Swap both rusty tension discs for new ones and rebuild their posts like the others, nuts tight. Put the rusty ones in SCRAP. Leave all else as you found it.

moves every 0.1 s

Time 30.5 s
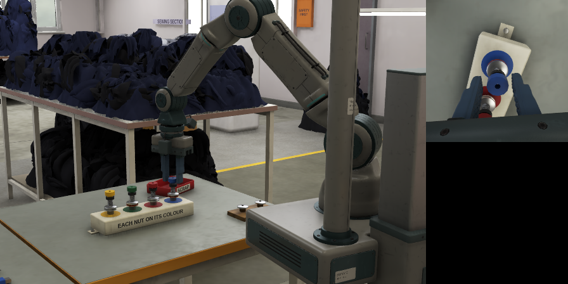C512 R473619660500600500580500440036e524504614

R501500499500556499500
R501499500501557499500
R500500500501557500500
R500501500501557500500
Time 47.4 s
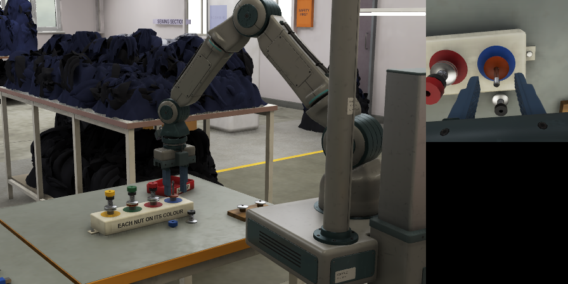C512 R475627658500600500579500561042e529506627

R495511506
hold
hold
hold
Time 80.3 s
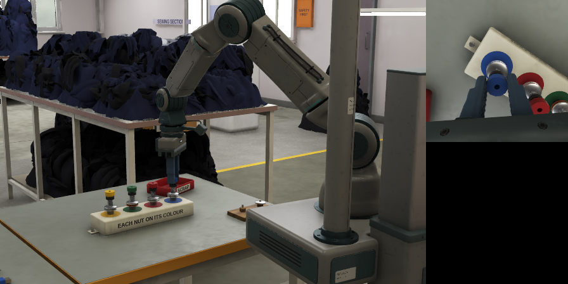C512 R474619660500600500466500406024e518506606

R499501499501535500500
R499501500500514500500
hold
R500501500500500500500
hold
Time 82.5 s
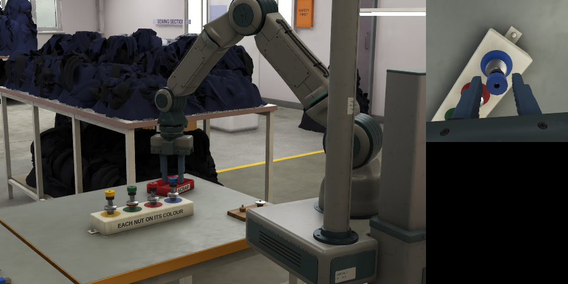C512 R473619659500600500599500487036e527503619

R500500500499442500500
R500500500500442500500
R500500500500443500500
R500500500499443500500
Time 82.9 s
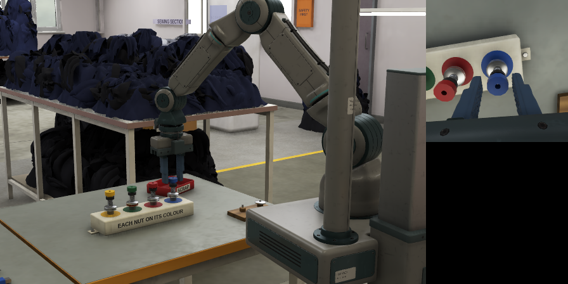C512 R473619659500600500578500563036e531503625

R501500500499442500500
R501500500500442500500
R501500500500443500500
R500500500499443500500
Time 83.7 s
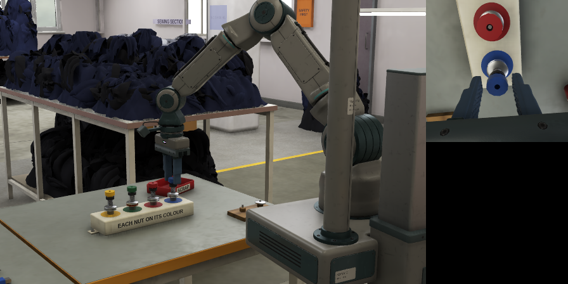C512 R473619659500600500433500575036e541507639

R500500500500443500500
R500501500500443500500
R501500500499443499500
R501500500499442499500
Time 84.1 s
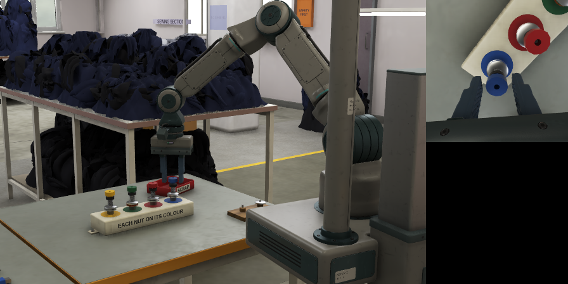C512 R473619659500600500401500514036e545510646

R500500500500442500500
R500501500500443500500
R500500500499443500500
R500500500499442500500
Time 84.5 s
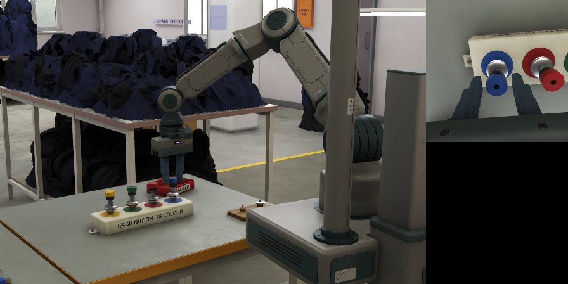C512 R474619659500600500428500431036e549515653

R500500500500454500500
R500500500500476500500
hold
hold
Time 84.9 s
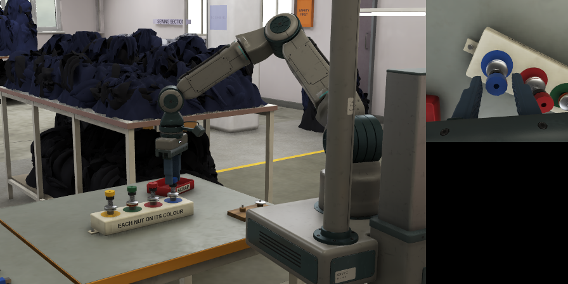C512 R473619659500600500463500407036e550517656

R501500500500500500464
hold
hold
hold
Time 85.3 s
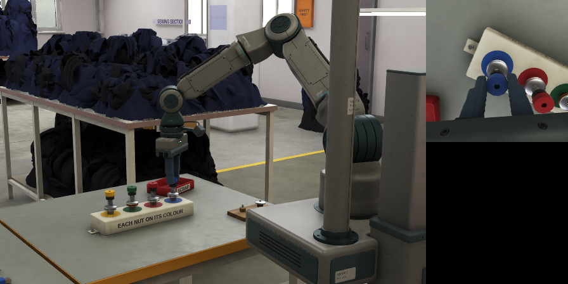C512 R474619659500600500463500407025e551517656

R500500500500513500500
R500500500500534500500
R500500500500551500500
R500500500501557500500
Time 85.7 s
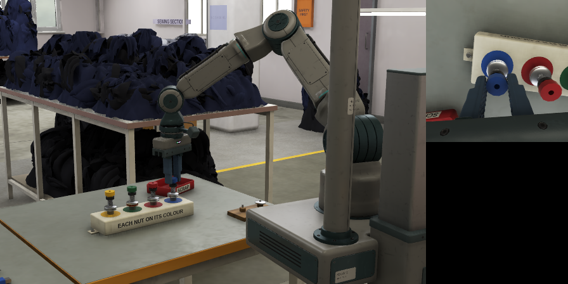C512 R474619659500600500430500429025e549515653

R500500500501557500500
R500500500501557500500
R500500500501558500500
R500500500501558500500
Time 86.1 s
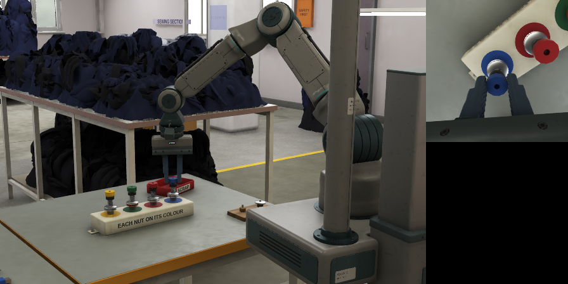C512 R474619659500600500400500491025e544510646

R500500500501558500500e491492486
R500500500500557500500
R500500500500557500500
R500499500501558500500
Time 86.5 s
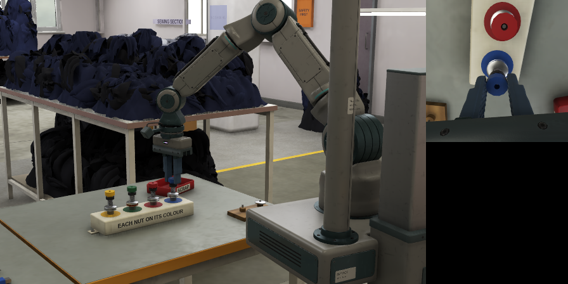C512 R473619659500600500425500566025e541507640

R500499500501558500500
R500499500501558500500
R500499500501557500500
R500499500501557500500
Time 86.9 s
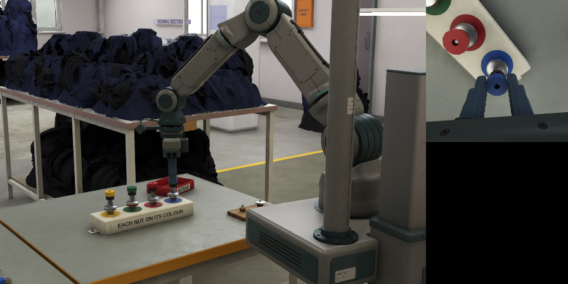C512 R473619659500600500506500600025e536505633

R500499500501558500500
R500499500501558500500
R500499500501558500500
R500499500501557500500
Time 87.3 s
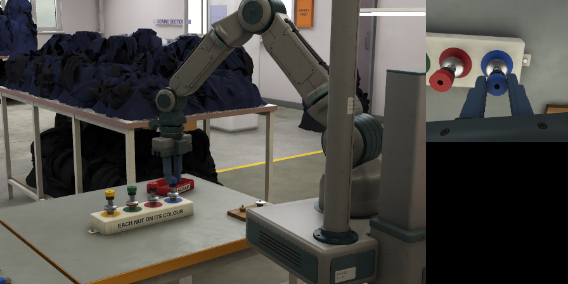C512 R473619659500600499576500565025e532503627

R500499500501557500500
R500500500501558499500
R500500500501558499500
R500500500501558499500
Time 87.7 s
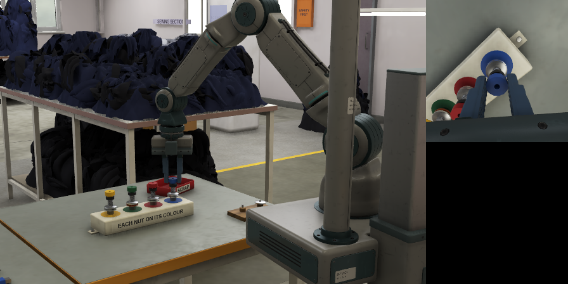C512 R473619660500600500599500489025e528503620

R500500500501557500500
R500500500500557500500
R500500500500557500500
R500500500500558500500
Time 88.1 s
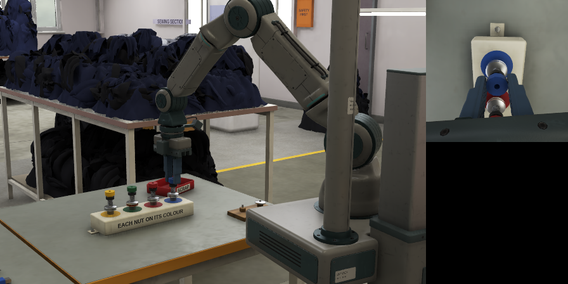C512 R473619660500600500562500421025e523504614

R500500500500558499500
R500500500501558499500
R500500500501558499500
R500500500501557500500
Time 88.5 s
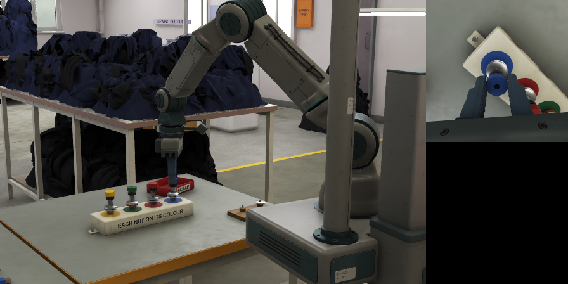C512 R473619660500600500485500401025e519506607

R500500500501545500500
R500500500500524500500
hold
hold
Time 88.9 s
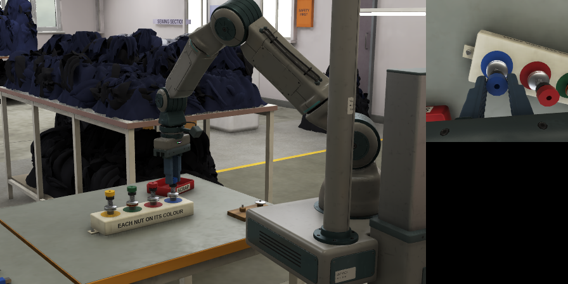C512 R473619660500600500447500415025e516507604

R500500500500500500511
hold
hold
hold
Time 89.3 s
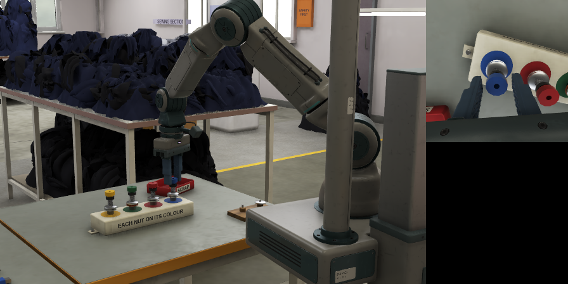C512 R473619660500600500447500415036e516507604

R501500500500496500500
R501500500500477500500
R500500500500457500500
R500499500500445500500
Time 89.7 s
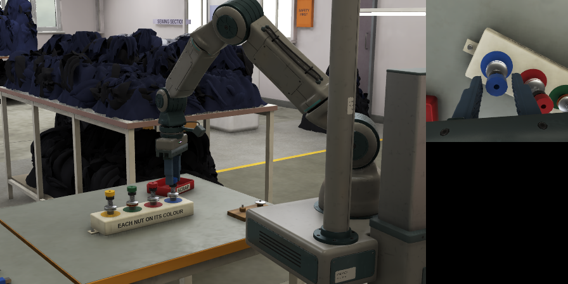C512 R473619660500600500474500404036e518506606

R500500500500443500500
R500499500499442500500
R500500500499442500500
R500500500499442500500
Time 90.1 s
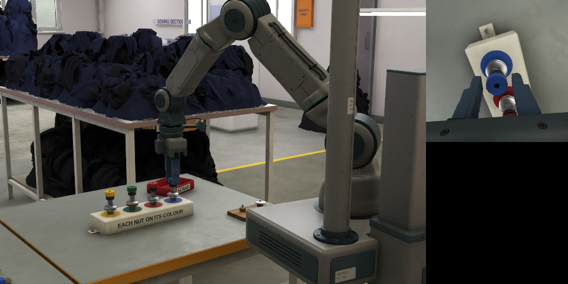C512 R473619659500600500542500409036e522504612

R501500500500443500500
R500499500500443501500
R500499500499443500500
R500500500499442500500
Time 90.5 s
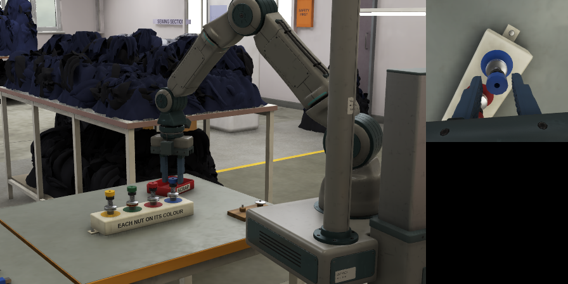C512 R473619659500600500595500468036e527503619

R500500500499442500500
R500500500500442500500
R500500500500443500500
R500500500499443500500
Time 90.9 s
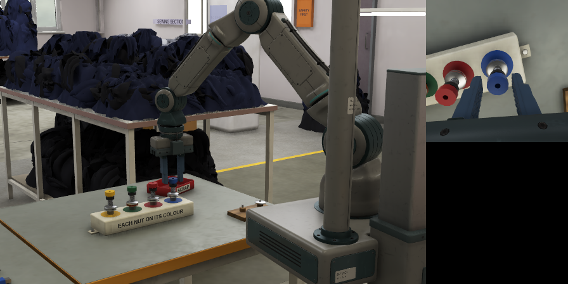C512 R473619659500600500588500547036e531503625

R501500501499443500500
R500500501500442500500
R500500500500442500500
R500500499500443500500
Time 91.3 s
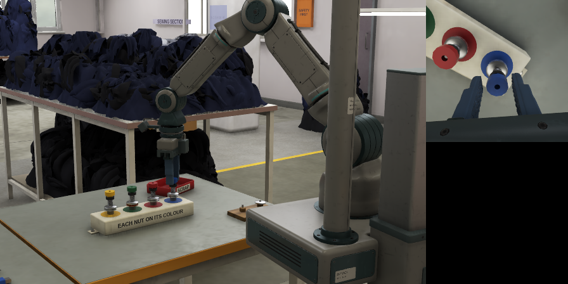C512 R473619659500600500518500598036e535504631

R501500500499443500500
R501500500499442500500
R500500500500442500500
R500500500500443500500e512508518
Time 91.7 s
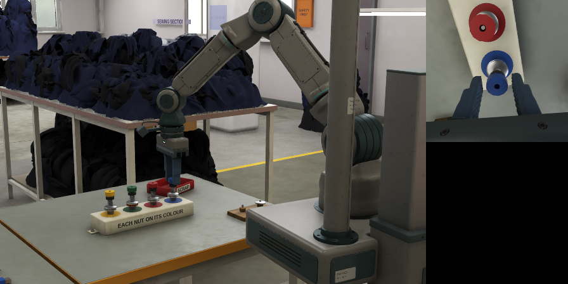C512 R473619659500600500450500586036e540506638

R500500500500443500500
R500500501500443500500
R500500500500442500500
R500500499500442499500
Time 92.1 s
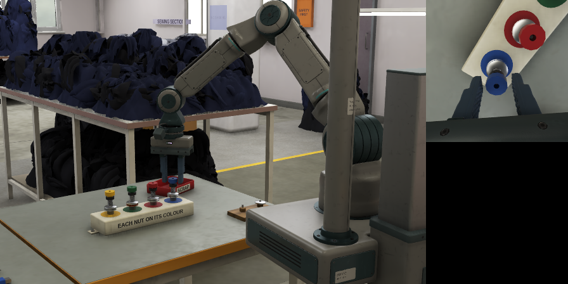C512 R473619659500600500403500524036e544509645

R501500500499442499500
R500500500499443500500
R500500500499443500500
R500501500500443500500
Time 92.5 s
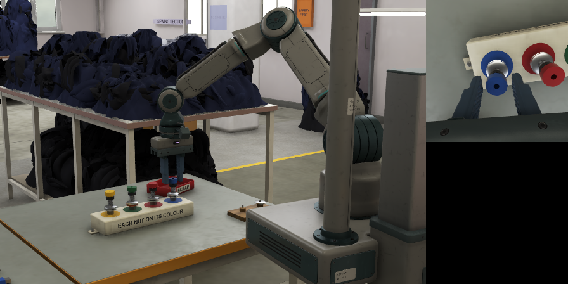C512 R473619659500600500421500438036e548514652

R500500500500446500500
R501500500500465500500
R500500500500485500500
R500500500
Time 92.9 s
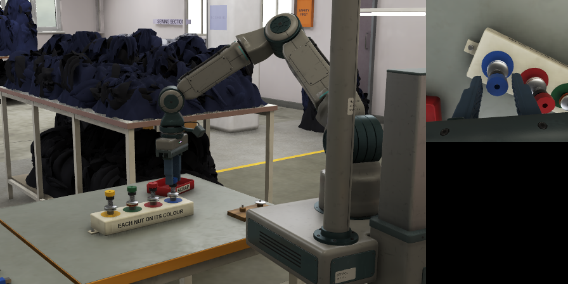C512 R474619659500600500462500408036e550517656

R500500500500500500464
hold
hold
hold
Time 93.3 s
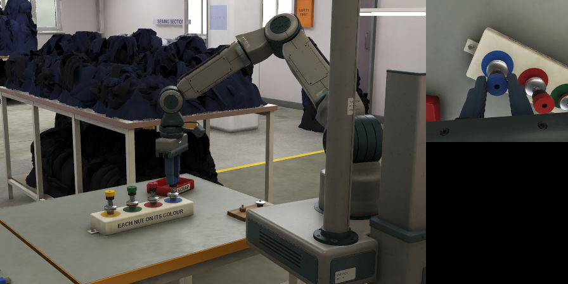C512 R474619659500600500463500407025e550517656

R500500500500504500500
R500500500500523500500
R500500500500543500500
R500500500500555500500e492489487
